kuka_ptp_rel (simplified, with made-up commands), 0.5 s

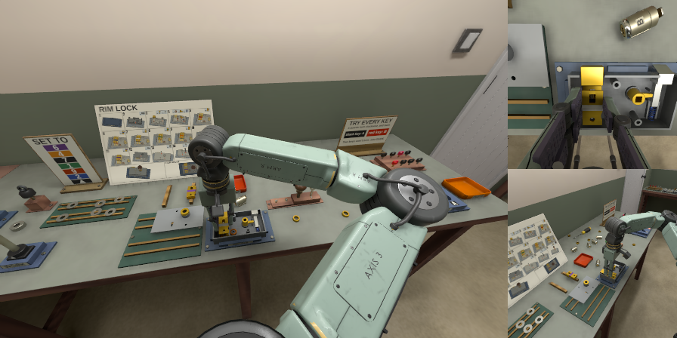R joints 63 102 -73 129 -70 96 -111, 575 21 51, 0 0 -100, 0 -100 0, 27. Torso joints 548. Base. Camera 241 -14 491, 78 -13 -61, -16 -99 0

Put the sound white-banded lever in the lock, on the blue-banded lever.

PTP_REL {A1 0.01, A2 -0.77, A3 -1.56, A4 0.66, A5 -1.55, A6 -0.84, A7 0.17}
GRIP(14.9)
